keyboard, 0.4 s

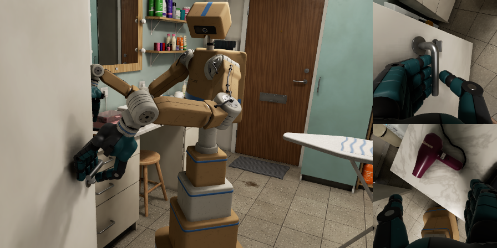R -551 444 1642, -23 95 -23, -5 23 97, 156, tips 0 -96 181, 43 93 184, 14 93 184, -14 93 184, -43 93 184. L -259 397 850, -56 80 20, 81 58 -5, 16, tips 0 24 180, 43 -18 184, 14 -18 184, -14 -18 184, -43 -18 184. Camera 621, 1 27 96, 100 -5 0

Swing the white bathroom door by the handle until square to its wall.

L> d46 s11 k2 e2 x3 thumb 0 2 0 middle 0 -2 0 ring 0 1 0 little 0 1 0
